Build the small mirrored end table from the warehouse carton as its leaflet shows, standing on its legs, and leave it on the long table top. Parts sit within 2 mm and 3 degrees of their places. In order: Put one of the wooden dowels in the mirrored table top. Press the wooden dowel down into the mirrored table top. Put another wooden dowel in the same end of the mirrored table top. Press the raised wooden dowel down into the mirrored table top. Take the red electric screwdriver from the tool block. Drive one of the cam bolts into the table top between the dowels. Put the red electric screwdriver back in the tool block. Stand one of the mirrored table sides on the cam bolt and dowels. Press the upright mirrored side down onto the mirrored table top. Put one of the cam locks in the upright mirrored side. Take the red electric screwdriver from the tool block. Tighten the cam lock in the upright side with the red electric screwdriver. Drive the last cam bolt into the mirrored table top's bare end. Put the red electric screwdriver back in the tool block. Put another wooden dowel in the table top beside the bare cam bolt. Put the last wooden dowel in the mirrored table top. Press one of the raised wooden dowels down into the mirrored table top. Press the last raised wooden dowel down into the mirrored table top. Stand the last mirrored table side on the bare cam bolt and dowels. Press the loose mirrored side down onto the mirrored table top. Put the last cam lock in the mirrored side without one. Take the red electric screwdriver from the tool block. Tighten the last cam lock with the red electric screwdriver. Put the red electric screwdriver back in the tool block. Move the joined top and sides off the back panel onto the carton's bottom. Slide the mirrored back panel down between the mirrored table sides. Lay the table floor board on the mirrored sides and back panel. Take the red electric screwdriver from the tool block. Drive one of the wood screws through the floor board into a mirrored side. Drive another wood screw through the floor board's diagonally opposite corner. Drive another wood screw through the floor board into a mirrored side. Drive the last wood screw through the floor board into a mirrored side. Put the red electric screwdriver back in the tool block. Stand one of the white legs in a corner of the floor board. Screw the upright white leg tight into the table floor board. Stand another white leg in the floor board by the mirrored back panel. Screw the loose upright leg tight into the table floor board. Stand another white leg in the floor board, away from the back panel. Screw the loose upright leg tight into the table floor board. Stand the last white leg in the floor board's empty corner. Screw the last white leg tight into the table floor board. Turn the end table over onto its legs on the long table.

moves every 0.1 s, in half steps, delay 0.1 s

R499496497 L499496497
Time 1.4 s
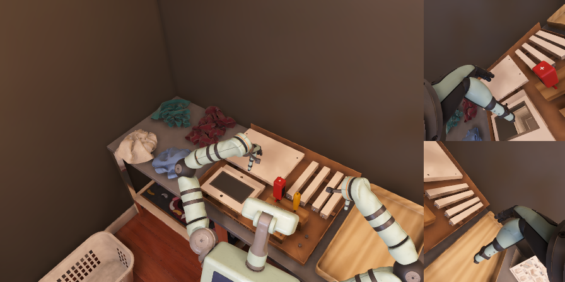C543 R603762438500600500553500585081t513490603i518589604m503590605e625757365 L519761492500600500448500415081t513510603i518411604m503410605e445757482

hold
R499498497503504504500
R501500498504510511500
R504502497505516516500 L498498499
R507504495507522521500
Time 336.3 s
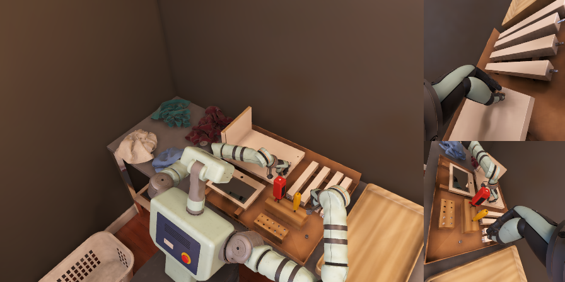C543 R570766434500600500491500600000t509535604i517541605m504542605e560760351 L555817520505599512406509467016t513475605i518448605m503445605e462785535

Li500497500
hold
hold
hold
L497492501
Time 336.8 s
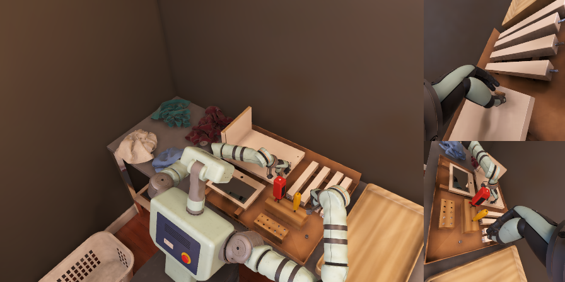C543 R570766434500600500491500600000t509535604i517541605m504542605e560760351 L555817520505599512406509467023t513478605i518443605m503443606e462784535

L497486501
L496476498
L496468498
L496468498
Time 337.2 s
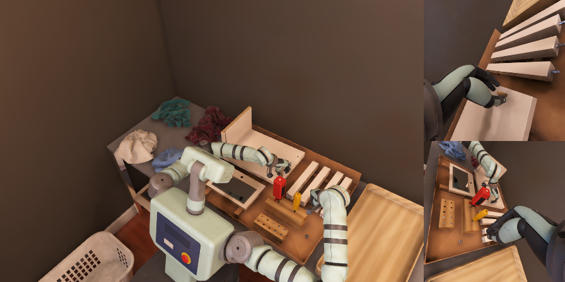C543 R570766434500600500491500600000t509535604i517541605m504542605e560760351 L555815520505599512406509467023t513478605i518443605m503443606e462783535

L497474501
L497482501
hold
hold
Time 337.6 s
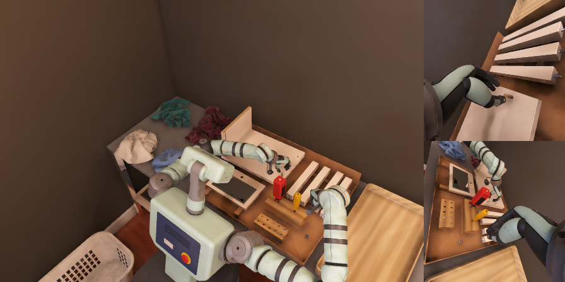C543 R570766434500600500491500600000t509535604i517541605m504542605e560760351 L555810520505599512406509467023t513478605i518443605m503443606e462780535

L488496488t500498500m500502500
L475496474497500501500t500497499m500501499
L460494455496502503500t500493498i499503499m500502499
L445490439496504503500t500499500i500501500
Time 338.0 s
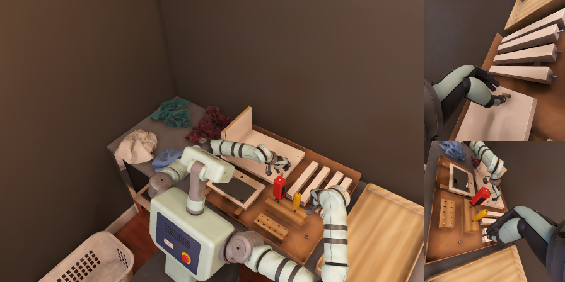C543 R570766434500600500491500600000t509535604i517541605m504542605e560760351 L553810518505599512406509467021t513477605i518443605m503444605e461780535

L436488430495504502500t500497500i500501500m500501500
L433490424494504504500t500497500i500501500m500501500
L432490422493504505500t500496499m500501500
L432490422493504505500t500503500i500501500m500500501
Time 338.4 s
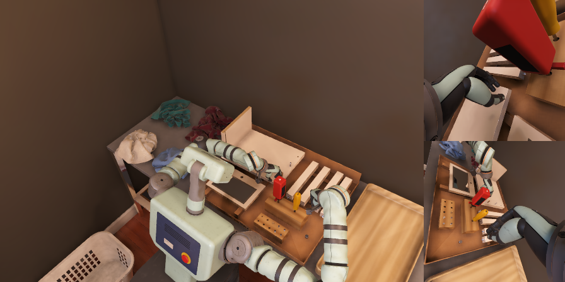C543 R570766434500600500491500600000t509535604i517541605m504542605e560760351 L540808503504600508405507470015t513473604i518444605m503445605e458778538

L431488423494504504500
L431488423494504504500i500500501
L435490428493504505500
L442492433493502505500
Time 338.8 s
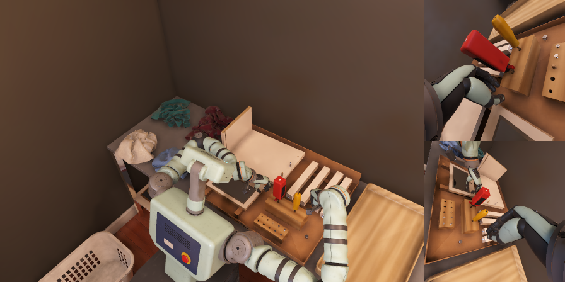C543 R570766434500600500491500600000t509535604i517541605m504542605e560760351 L526806486503600504404504472017t513475604i518445605m503445606e458771538

L454492448496502504500
L469492467496502503500
L484494483
hold
